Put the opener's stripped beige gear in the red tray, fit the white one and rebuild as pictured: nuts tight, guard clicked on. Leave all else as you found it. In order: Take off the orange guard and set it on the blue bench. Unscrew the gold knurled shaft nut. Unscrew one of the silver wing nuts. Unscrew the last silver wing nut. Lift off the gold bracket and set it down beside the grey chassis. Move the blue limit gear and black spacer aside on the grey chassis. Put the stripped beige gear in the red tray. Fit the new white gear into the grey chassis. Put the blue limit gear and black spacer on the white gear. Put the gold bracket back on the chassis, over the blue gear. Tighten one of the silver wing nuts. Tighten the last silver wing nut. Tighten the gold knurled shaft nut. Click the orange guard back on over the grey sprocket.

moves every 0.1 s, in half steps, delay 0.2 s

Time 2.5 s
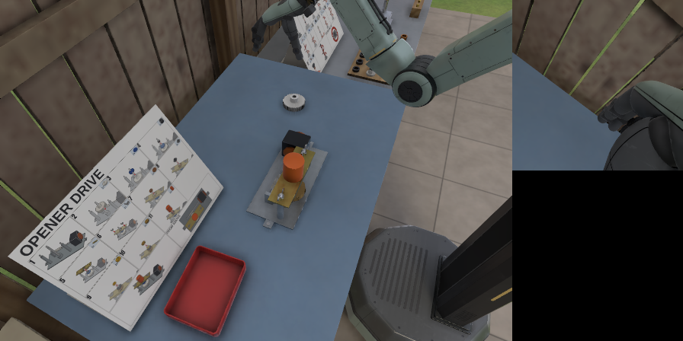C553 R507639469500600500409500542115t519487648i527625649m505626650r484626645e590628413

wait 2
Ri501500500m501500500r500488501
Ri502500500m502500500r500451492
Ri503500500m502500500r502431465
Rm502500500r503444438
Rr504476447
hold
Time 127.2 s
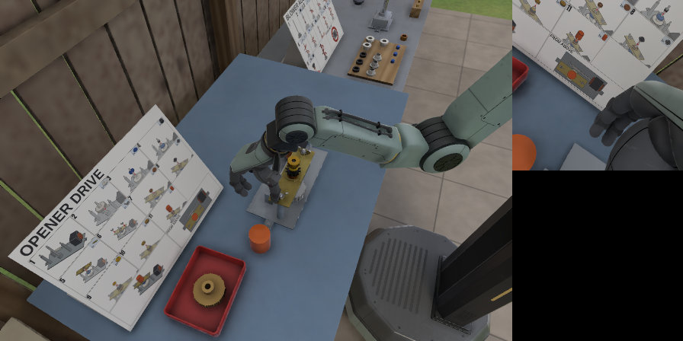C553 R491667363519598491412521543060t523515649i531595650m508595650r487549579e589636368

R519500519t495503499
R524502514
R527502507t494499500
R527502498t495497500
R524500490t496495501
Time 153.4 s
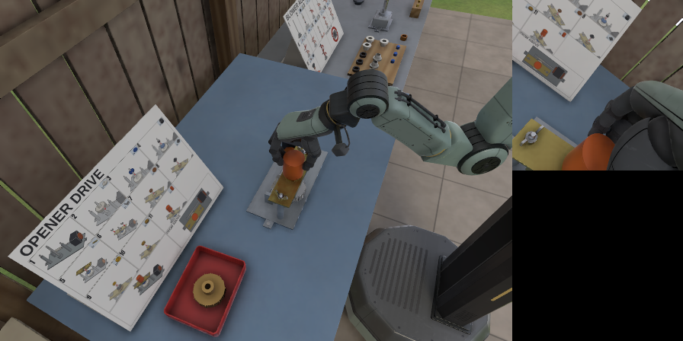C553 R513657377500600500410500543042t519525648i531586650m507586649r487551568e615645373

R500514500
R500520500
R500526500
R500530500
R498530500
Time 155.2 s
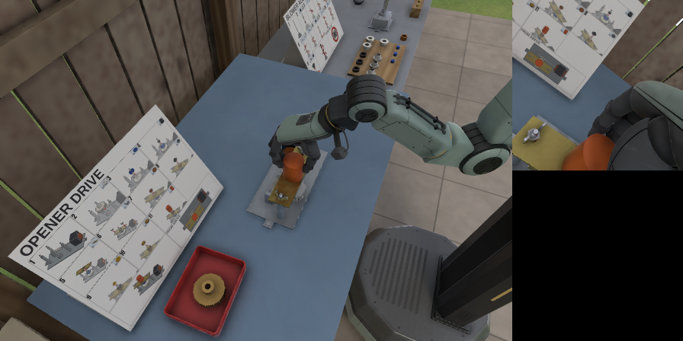C553 R513658376500600500410500543042t519525648i531586650m507586649r487551568e616645373

Rm499500500r500499500
Ri500501500m500501500
Rt500501500
Rt500498499i500503500m500503499
Rt500494499i500507500m501507499r500499503
Rt500491500i500510500m501510500r500499506
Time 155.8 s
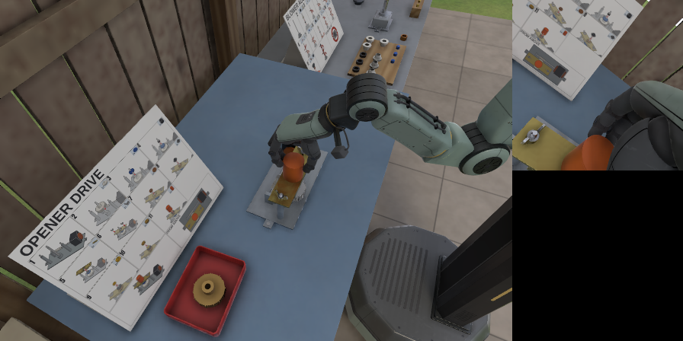C553 R513658376500600500410500543047t519522649i531588650m506588650r487550568e616645373

Ri500510500m501510500r500498507
Ri500505500m501505500r500499507
Rt500499500i500501500m501501500r500500506
R500498500t500501500i500499500r500500504
R500478500
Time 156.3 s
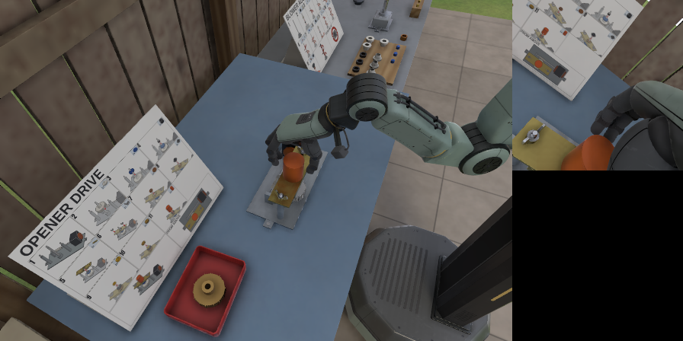C553 R513658376500600500410500543068t519513648i531600650m508600649r487548576e616645373

R500456500i500499500
R502446500
R507442497
R522446489
R537452484
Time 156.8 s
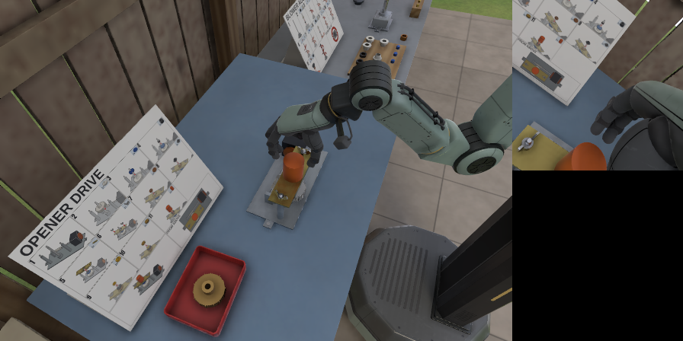C553 R513650376500600500410500544066t519514648i531599650m508599649r487548580e611644372

R544462481
R540472480
R524486488
hold
hold
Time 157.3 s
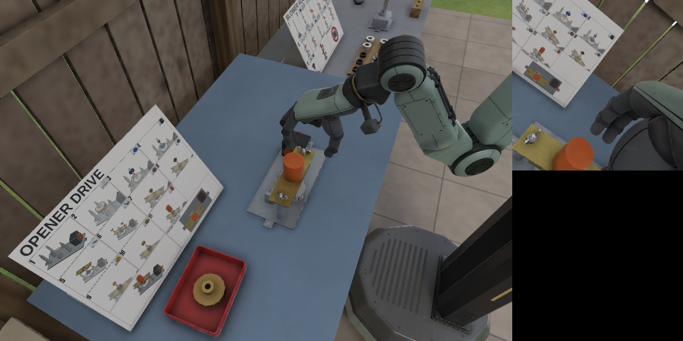C553 R522637372499600500410499544066t519514648i531599650m508599649r487548580e610644371

hold
hold
hold
hold
hold
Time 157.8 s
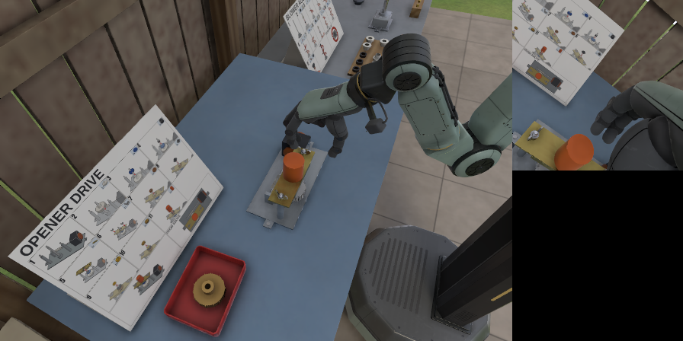C553 R523637372500600500410500543066t519514648i531599650m508599649r487548580e609644370

hold
hold
hold
hold
hold
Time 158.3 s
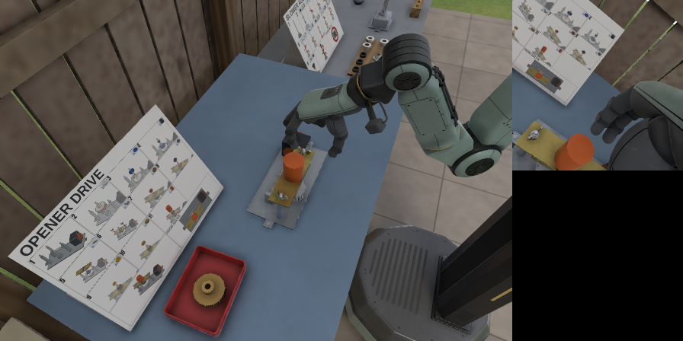C553 R523637372500600500410500543066t519514648i531599650m508599649r487548580e609644370

hold
hold
hold
hold
hold
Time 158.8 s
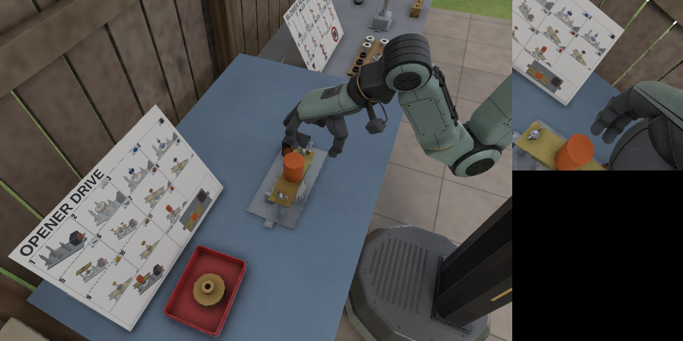C553 R523637372500600500410500543066t519514648i531599650m508599649r487548580e609644370

done
